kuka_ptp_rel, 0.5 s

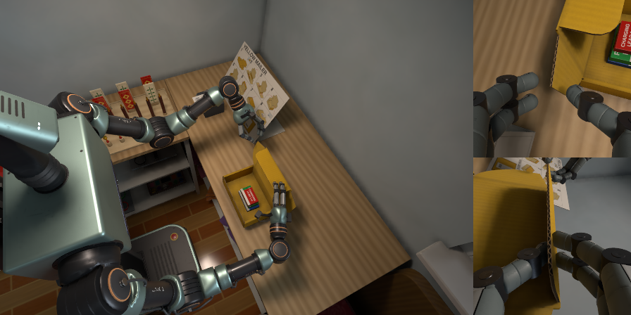R joints 17 6 75 94 -64 -86, 619 -71 203, 46 89 0, 2 -1 100, 0, tips 0 -7 144, 12 7 145, -12 8 147. L joints 35 8 83 40 -97 21, 641 164 209, 30 -54 -79, -95 -26 -18, 26, tips 0 22 146, 12 -21 146, -12 -21 146. Torso joints 767. Base. Camera 290 -351 1082, 23 45 -86, 91 -40 4

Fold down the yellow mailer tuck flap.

R: PTP_REL {A1 5.46, A2 0.42, A3 6.43, A4 -17.11, A5 -8.98, A6 44.27}
R: SET_thumb({thumb_x 0.0, thumb_y -3.2, thumb_z 2.6})
R: SET_index({index_x 0.0, index_y 3.0, index_z 1.9})
R: SET_middle({middle_x 0.0, middle_y 2.5, middle_z 1.5})
L: PTP_REL {A1 -0.05, A2 0.02, A3 0.11, A4 0.03, A5 -0.03, A6 0.03}
